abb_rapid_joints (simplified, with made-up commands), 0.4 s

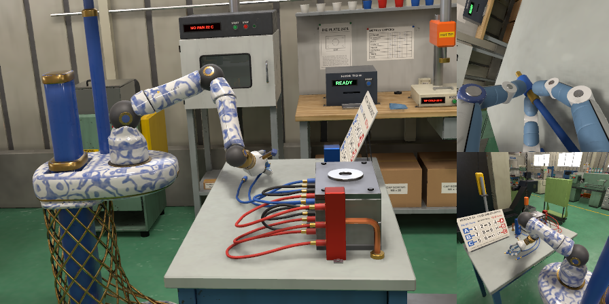R joints -14 66 -42 109 110 96 23, 554 54 879, 40 81 -44, -20 -39 -90, 10, tips 0 -18 142, 10 2 143, -11 3 143. Torso joints 560. Base. Camera 508 -2113 1525, -4 97 -26, 100 2 -6
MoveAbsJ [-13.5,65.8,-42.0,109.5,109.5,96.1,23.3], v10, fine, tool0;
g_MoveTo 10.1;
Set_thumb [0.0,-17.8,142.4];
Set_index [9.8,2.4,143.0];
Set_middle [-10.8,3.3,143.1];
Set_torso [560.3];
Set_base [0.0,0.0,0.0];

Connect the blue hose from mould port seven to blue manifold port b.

MoveAbsJ [-17.0,59.8,-44.7,115.8,111.4,90.1,27.5], v80, fine, tool0;
g_MoveTo 0.0;
Set_thumb [0.0,-10.0,138.5];
Set_index [-8.3,-4.4,130.8];
Set_middle [7.3,-4.1,131.6];
Set_base [0.0,0.1,0.0];
